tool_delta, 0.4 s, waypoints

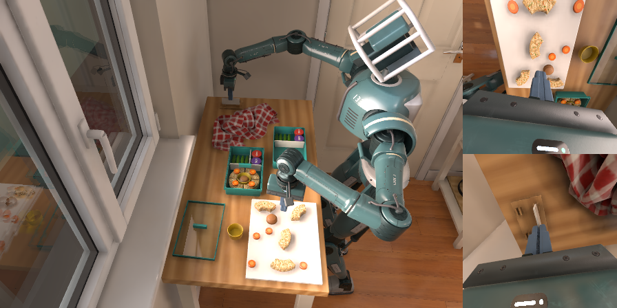R -32 1036 1462, 0 100 1, -10 1 -100, 3. L 143 947 728, -1 100 1, -96 -1 29, 0. Base. Camera 1099, -2 70 72, 100 3 0

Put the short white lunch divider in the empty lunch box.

R500499430500501500497 L500500501500500502501 B499500500
